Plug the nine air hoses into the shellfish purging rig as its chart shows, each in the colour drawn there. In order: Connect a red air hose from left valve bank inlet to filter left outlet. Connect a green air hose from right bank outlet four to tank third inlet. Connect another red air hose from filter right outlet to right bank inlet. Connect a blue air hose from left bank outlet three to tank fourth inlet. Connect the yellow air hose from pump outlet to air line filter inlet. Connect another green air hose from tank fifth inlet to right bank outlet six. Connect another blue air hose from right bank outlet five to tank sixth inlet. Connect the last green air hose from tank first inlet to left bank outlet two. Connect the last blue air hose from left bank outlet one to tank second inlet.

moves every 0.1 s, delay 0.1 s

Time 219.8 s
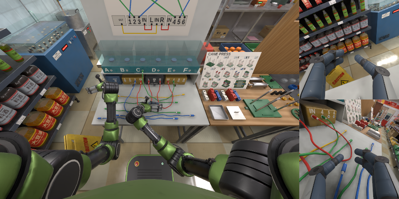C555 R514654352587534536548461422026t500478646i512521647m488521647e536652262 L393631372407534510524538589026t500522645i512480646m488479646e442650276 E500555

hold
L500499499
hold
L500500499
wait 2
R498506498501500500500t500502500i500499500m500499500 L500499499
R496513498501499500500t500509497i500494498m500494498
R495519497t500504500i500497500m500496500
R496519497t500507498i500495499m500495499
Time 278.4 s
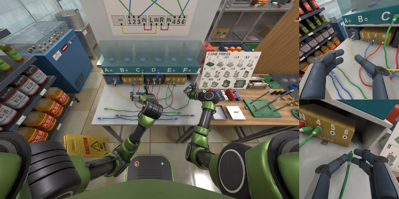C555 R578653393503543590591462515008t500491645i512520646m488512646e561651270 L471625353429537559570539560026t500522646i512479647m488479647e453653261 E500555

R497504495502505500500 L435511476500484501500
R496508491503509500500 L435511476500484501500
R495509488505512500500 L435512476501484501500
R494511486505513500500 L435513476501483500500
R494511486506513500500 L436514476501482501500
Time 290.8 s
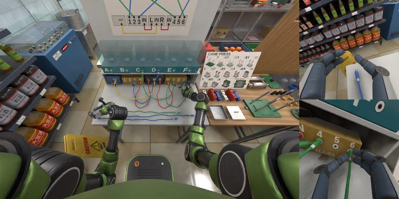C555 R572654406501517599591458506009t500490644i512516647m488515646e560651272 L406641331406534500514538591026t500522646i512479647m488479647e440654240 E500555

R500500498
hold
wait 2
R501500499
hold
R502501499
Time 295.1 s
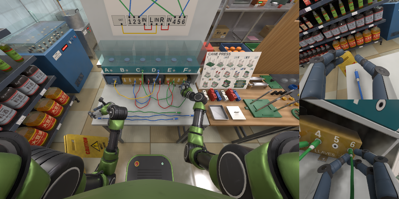C555 R571654406508521597591458502000t500493646i512519646m488500641e559651270 L406641331406534500514538591026t500522646i512479647m488479647e440654239 E500555

Rt500485499i500499500m500521506
R501498497t500478499i500504500m500530507
Rt500481500m500532506
Rt500493500i500503500m500514501
Rm500499499
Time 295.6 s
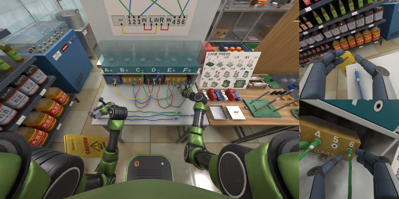C555 R572654406508521597591458501034t500474645i512522647m488529648e559651270 L406641331406534500514538591026t500522646i512479647m488479647e440654240 E500555

Rt500502500m500494499
Rm500494499
Rm500497500
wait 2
R500499498
hold
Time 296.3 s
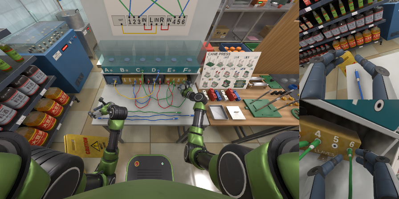C555 R572654406508521597591458502030t500476645i512523647m488523647e559651270 L406641331406534500514538591026t500522646i512479647m488479647e440654240 E500555

hold
R500499498
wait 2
R499499498
hold
R499499497
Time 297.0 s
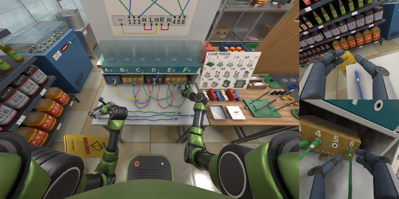C555 R572654405508521597591458502030t500476645i512523647m488523647e559651270 L406641331406534500514538591026t500522646i512479647m488479647e440654240 E500555

R500497496
R500494492
R500490486
R498486479
R495484475
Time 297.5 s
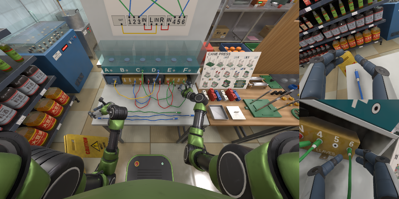C555 R571653403508521597591458502030t500476645i512523647m488523647e558652268 L406641331406534500514538591026t500522646i512479647m488479647e440654240 E500555

R486482472497501500500
R475480468493501500500
R463479469487502500500
R455480472482502500500
R451485479479502501500
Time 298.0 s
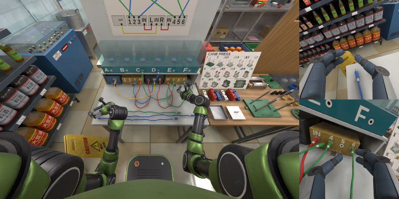C555 R564645391509528596591459503030t500476645i512523647m488523647e555653260 L406641331406534500514538591026t500522646i512479647m488479647e440654240 E500555

R449490485477502501500
R450496490477503501500
R451501493477503500500
R457509495477503500500
R464516497478502500500
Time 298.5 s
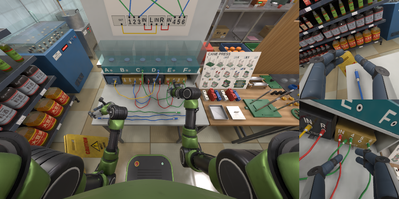C555 R543643384512557581592462513030t500476645i512523647m488523647e552652269 L406641331406534500514538591026t500522646i512479647m488479647e440654240 E500555

R473519499481502501500
R482517499486501501500
R490512499491501501500
hold
hold
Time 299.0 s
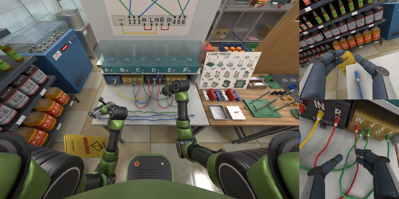C555 R532650383514575564592466519030t500476645i512523647m488523647e549649279 L406641331406534500514538591026t500522646i512479647m488479647e440654240 E500555

hold
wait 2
R500503500501499500500t500504500i500495500m500495500
R500507500
R501510499502499499500t500502500i500499500m500499500
R501511499502499499500t500507498i500495498m500494498
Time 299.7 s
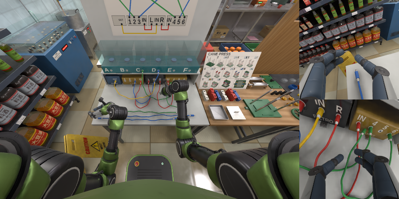C555 R532652384514576563592467520024t500479645i512520647m488520647e549649279 L406641331406534500514538591026t500522646i512479647m488479647e440654240 E500555

R501511499502499499500t500502500i500499500m500498500
R500510499502499500500t500507498i500494498m500493498
Rt500513494i500488496m500488496
R500503499t500498501i500501501m500502501
Rt500493503i500505502
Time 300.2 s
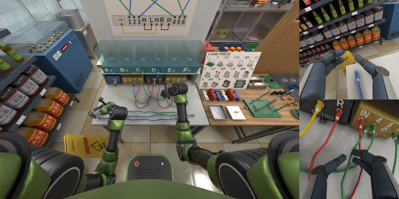C555 R532656384514574566592466520008t500488642i512513644m488512645e549650276 L406641331406534500514538591026t500522646i512479647m488479647e440654240 E500555

hold
hold
Rm500501500
Rt500509500i500494500m500490500
Rt500517496m500484495
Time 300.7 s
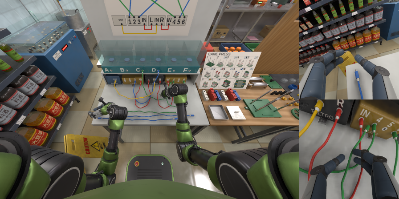C555 R532656384513574566592466520020t500481645i512517646m488518647e549650275 L406641331406534500514538591026t500522646i512479647m488479647e440654240 E500555

Rm500485495
Rt500509497i500498500
hold
hold
hold
